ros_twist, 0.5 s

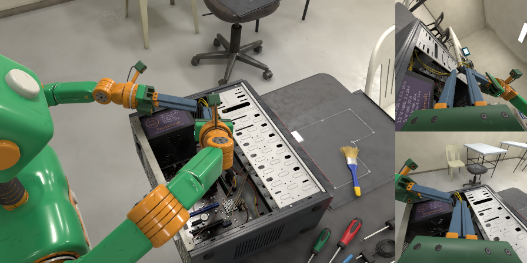R 495 115 243, 33 83 -45, 91 -41 -8, 1. L 471 154 238, 80 -60 -6, -18 -34 92, 23. Camera 198 -420 908, 28 57 -77, 89 -45 0

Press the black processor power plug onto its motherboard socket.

right_twist: {linear: {x: 0.000, y: 0.000, z: 0.000}, angular: {x: 0.00, y: 0.00, z: 0.00}}
right_gripper: {position: 0.000}
left_twist: {linear: {x: 0.013, y: -0.009, z: 0.000}, angular: {x: 0.00, y: 0.00, z: 0.00}}
left_gripper: {position: 0.023}
